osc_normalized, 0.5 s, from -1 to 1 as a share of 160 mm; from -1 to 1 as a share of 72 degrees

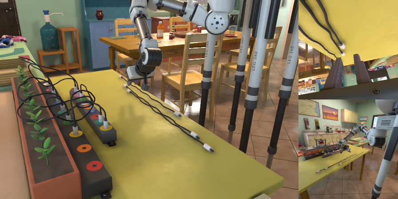R 619 -94 80, 0 -75 -66, 100 -1 1, 23. Base. Camera 1079 862 434, -46 -80 -38, -87 49 1

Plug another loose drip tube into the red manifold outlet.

[-0.088, -0.086, -0.042, -0.004, 0.005, 0.005, 0.59, 0.000, 0.000, 0.000]
